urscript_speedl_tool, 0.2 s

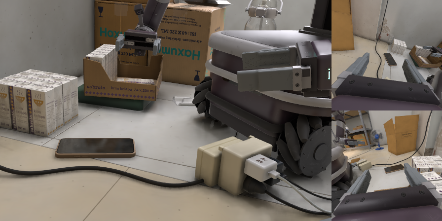R -72 167 967, -6 7 -100, -100 -4 5, 94. L 135 114 520, -94 21 28, 26 -10 96, 94. Camera 348, 2 34 94, 100 -6 0

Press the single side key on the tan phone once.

speedl(in_tool([0.000, 0.000, 0.000, 0.00, 0.00, 0.00]), a=5) # right
rq_move(0) # right
speedl(in_tool([0.010, 0.075, 0.204, 0.01, -0.56, -0.08]), a=5) # left
rq_move(0) # left
